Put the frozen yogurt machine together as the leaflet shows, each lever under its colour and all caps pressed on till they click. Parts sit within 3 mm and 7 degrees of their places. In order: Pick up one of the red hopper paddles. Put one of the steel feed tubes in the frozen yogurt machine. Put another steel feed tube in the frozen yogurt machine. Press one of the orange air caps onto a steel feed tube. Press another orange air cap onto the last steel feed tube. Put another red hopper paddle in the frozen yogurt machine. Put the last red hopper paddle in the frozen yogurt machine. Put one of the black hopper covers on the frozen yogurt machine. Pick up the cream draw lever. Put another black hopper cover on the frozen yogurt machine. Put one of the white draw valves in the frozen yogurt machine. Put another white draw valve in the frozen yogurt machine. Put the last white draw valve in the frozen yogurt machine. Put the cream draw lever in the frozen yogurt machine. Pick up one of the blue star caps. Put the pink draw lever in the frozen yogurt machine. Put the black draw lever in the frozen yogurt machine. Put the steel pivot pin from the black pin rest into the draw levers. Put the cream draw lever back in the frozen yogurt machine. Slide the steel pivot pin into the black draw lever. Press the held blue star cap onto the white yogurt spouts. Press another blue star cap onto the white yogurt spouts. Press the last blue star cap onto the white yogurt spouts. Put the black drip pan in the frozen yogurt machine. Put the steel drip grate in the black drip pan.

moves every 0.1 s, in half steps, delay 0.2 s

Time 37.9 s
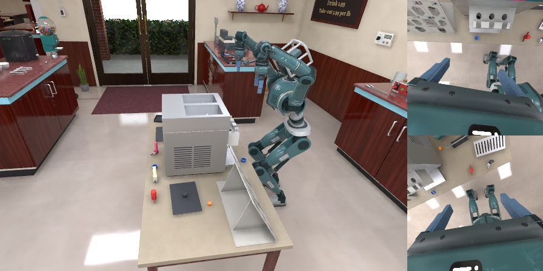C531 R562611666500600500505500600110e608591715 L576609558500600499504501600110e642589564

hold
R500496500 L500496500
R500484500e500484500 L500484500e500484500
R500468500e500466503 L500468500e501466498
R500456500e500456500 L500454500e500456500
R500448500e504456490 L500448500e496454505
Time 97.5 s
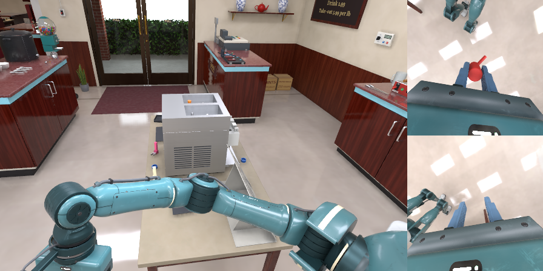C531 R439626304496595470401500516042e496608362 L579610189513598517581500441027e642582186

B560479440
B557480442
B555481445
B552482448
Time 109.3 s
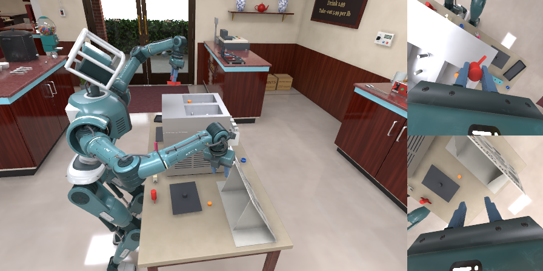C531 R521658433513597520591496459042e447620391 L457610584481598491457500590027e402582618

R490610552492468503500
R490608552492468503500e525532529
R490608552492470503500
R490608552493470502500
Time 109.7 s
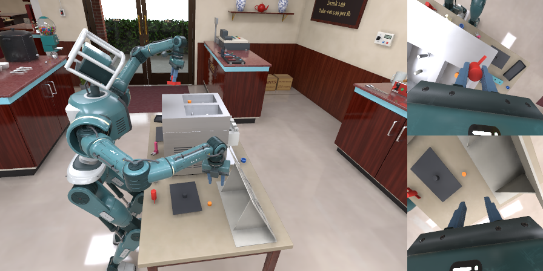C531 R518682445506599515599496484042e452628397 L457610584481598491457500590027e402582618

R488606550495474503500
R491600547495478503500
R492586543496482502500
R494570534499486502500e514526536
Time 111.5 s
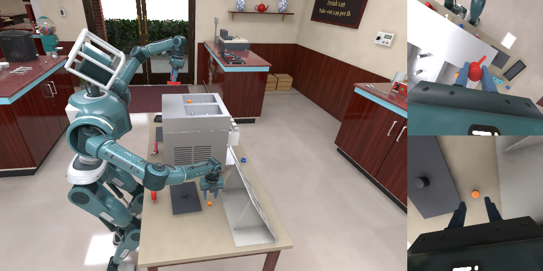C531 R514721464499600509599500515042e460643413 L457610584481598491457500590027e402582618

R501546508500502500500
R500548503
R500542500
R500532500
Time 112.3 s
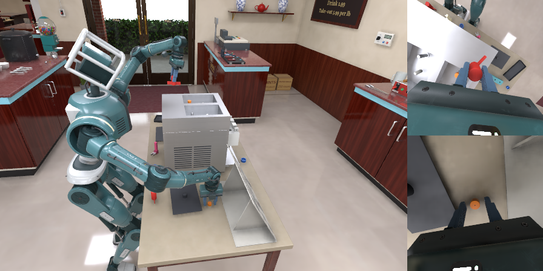C531 R514734466499600509599500514042e460650418 L457610584481598491457500590027e402582618

R500500500500500500460
R500500500500500500460
hold
hold
hold
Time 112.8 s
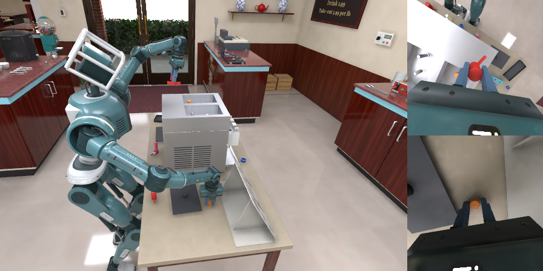C531 R515734466499600509599500515022e460650418 L457610584481598491457500590027e402582618

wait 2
R500484500
R500464503500502500500
R498434511500510500500
R494412522499518502500e506450484
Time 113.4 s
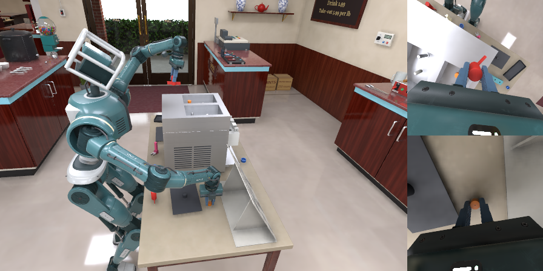C531 R514733466499600509599500515020e460650417 L457610584481598491457500590027e402582618

R494394529497526500500
R492384533497532500500
R493380536499536502500
R493382536499538502500
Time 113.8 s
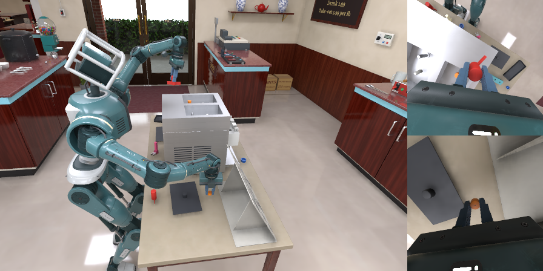C531 R514715470500600508600500502020e461640414 L457610584481598491457500591027e402582618

R492382540499540502500e511444515
R490384542499542502500e513442522
R489384546500544500500e512442529
R487388549500546500500
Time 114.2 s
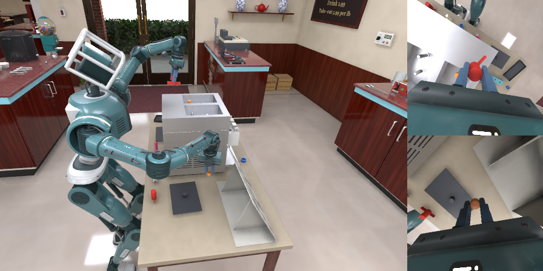C531 R512685479502600506595500469020e464626417 L457610584481598491457500591027e402582618

R487390552500546500500
R486390556500546500500
R483396562498546499500
R480398570498546499500
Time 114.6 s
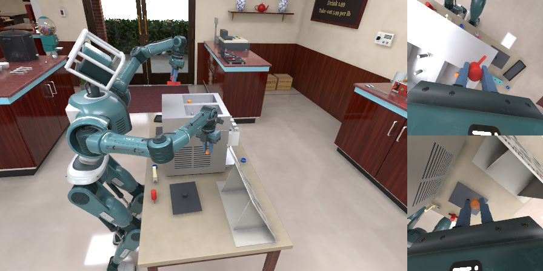C531 R509660490504600505579500439020e466614425 L457610584481598491457500591027e403582618

R477406575501544498500e500440574
R473416583501544498500e493442578
R469432594501542498500e488452590
R464452603501538498500e483464593
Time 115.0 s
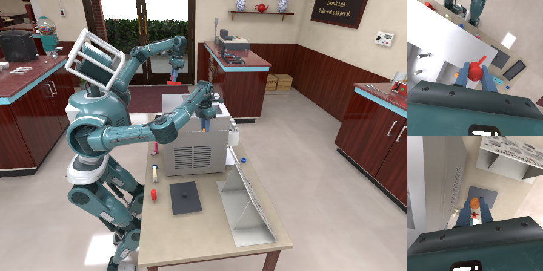C531 R504639505506600503554499416020e466602442 L457610584481598491457500591027e402582618

R457476608503534497500
R455500607503532497500
R462518589501526498500
R468528570501518498500
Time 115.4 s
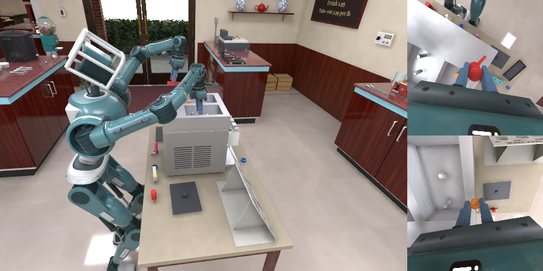C531 R496630525507600502531499405020e463596458 L457610584481598491457500590027e402582618

R478526547501512498500
R486518528
R495508512500502500500
hold
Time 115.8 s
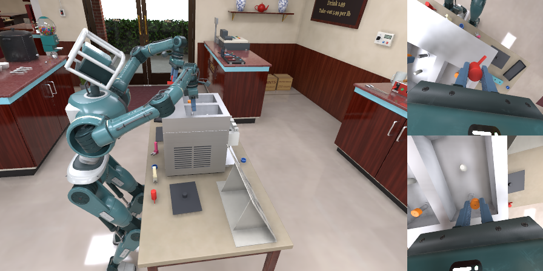C531 R488635542509600501515500401020e460599472 L457610584481598491457500591027e402582618

R500500500
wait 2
R500502500
R499506502
R497508503502502501500
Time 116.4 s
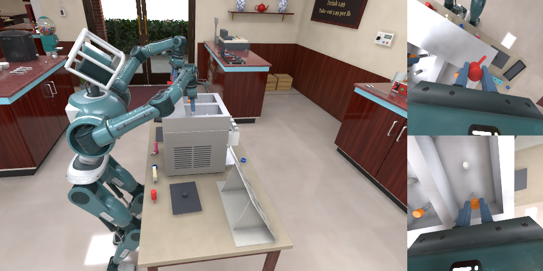C531 R488636543509600501515500401020e459599473 L457610584481598491457500590027e402582618

R497510503
R499510502
R500510500
R500510500
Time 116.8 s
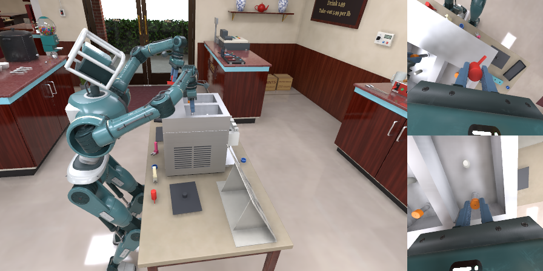C531 R487638543508600501514500401020e460600472 L457610584481598491457500590027e402582618

R500512500
R500512500
R500512500
R500512500
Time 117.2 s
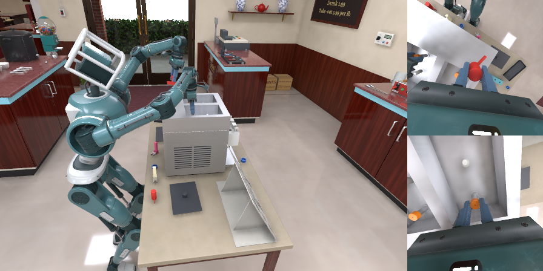C531 R487640543508600501514500401020e461601472 L457610584481598491457500590027e402582618

R500510500
R501512498
R503514500
R503516500
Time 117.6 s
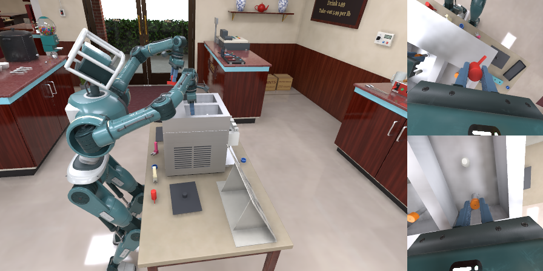C531 R487642543508600502514501401020e461602472 L456610584481598491457500590027e402582618

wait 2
R503510500
R503502500499500502515
R503500500500500500512
R500500500
hold
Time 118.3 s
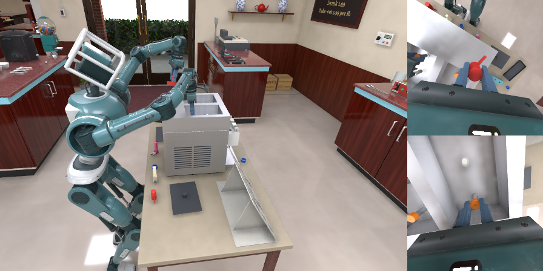C531 R487642543508600502514500401027e461602472 L457610584481598491457500590027e402582618

R500496500
R500484500
R500470497499498502500
R497460479497488503500
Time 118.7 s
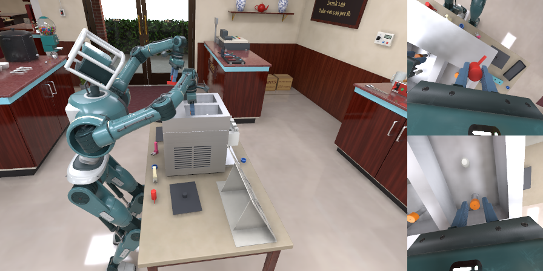C531 R487641543508600502514501401032e461601472 L457610584481598491457500591027e402582618

R493458457496476505500
R491456431495462506500e508476438
R487456414494448510500e504464425
R486466409494442513500e498460419
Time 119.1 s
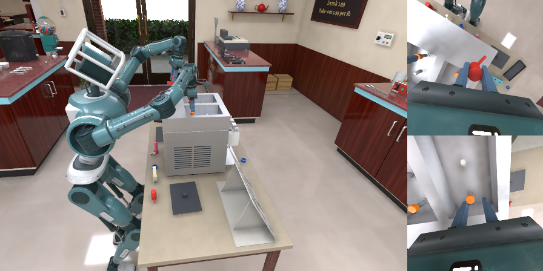C531 R487634539506600501523499403032e461599469 L457610585481598491457500590027e402582618

R484484412494442513518e494464421
R481504418495440515500e499484425
R479522426497440513500e501496429
R479540439498442514500e504512440
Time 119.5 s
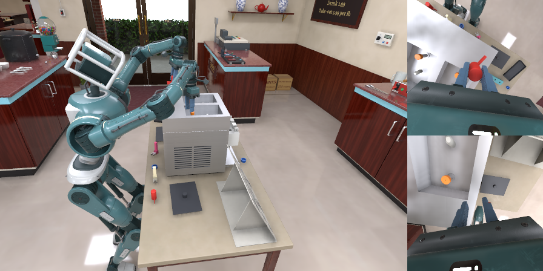C531 R483627518498600497565499424039e461590447 L457610584481598491457500590027e402582618

R478550449500442516500e509528453
R479556458500442516500
R478558465501442517500
R478560470503442515500
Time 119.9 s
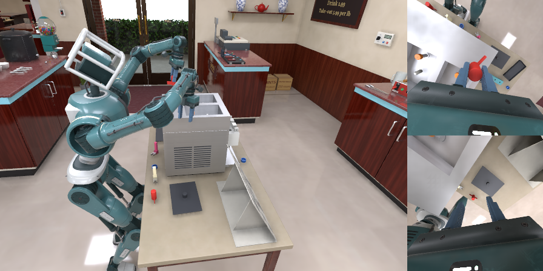C531 R479636505489599494591507460050e463596436 L457610584481598491457500590027e402582618

R477560475504442517500
R477560478506444518500
R477560478507444517500e507540482
R476560479508444518500e504536483
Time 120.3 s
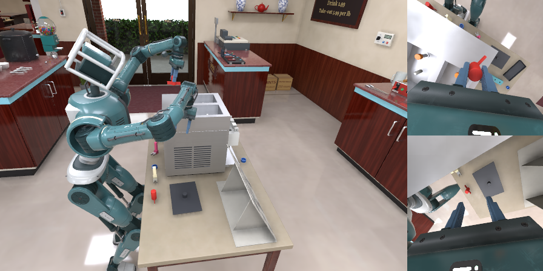C531 R474649498481598490598520503050e466607431 L457610584481598491457500590027e402582618

R474558481510444519500e502528483
R474558481513444519500e500524484
R474558481513444519500e502534486
R473560479513444519500e502542486
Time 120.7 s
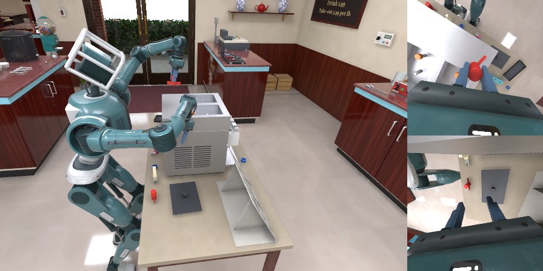C531 R468662494472595487584531545050e466613427 L457610584481598491457500590027e402582618

R472560481514446520500e500542487
R470562479516446522500
R470562479517446520500
R466562478519446521500
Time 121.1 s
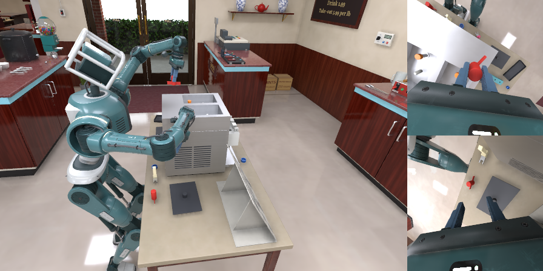C531 R462675489464592484553534577050e466623424 L457610584481598491457500590027e402582618

R464562477519448521500
R463566473520448523500
R460568470522448524500
R454568468523450522500e486540480
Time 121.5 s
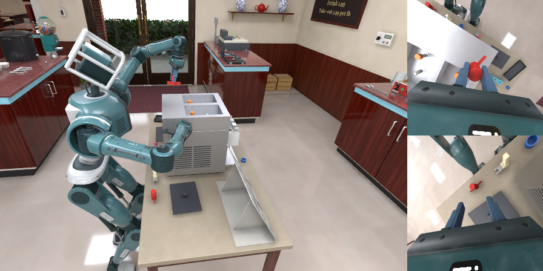C531 R455689484457588480512527595050e465634420 L457610584481598491457500590027e402582618

R452568467521454521500
R455562466520460520500
R458554469515468516500
R470538477512478510500
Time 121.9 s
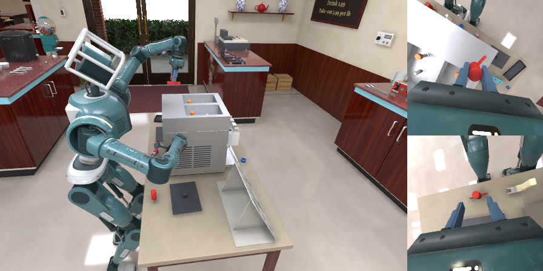C531 R445704477450584477473510596050e461643416 L457610584481598491457500591027e402582618

R481524486508488507500
R491512492503494503500
R497504497
hold
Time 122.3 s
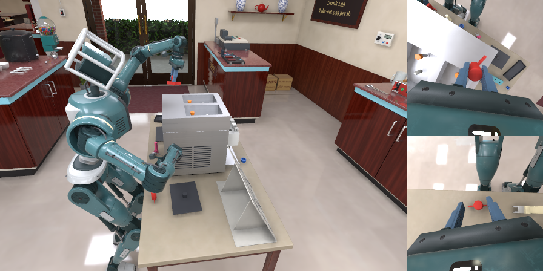C531 R439712473447582476459500591050e459647413 L457610584481598491457500590027e402582618

hold
hold
R499512502500508500500
R495528503500514500500
R493542502501520498500
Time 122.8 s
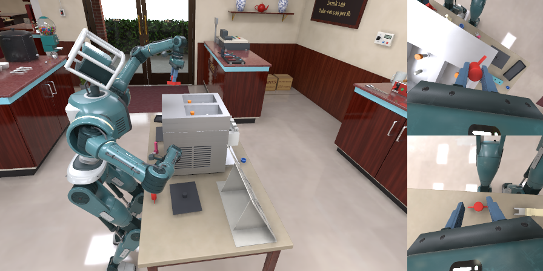C531 R439713473447582477461500592050e459647413 L457610584481598491457500590027e402582618

R496550502501524498500
R499546502500516500500
R499540502
R499532502
